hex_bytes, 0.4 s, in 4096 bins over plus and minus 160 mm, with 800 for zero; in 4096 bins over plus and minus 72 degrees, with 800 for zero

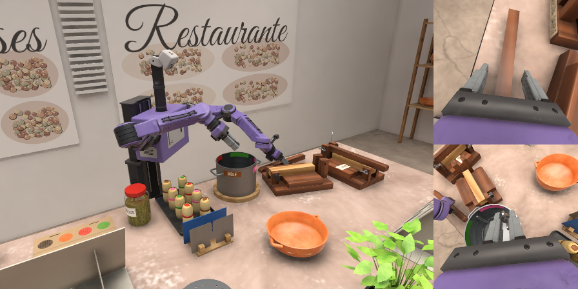R 71 486 1212, 69 70 -15, -21 0 -98, 18. L 354 718 1534, 60 71 38, 54 0 -84, 73. Base. Camera 752, -1 37 93, 100 3 0

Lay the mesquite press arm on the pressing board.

800800800800800800FFF8038017FE803800801A6B800800800
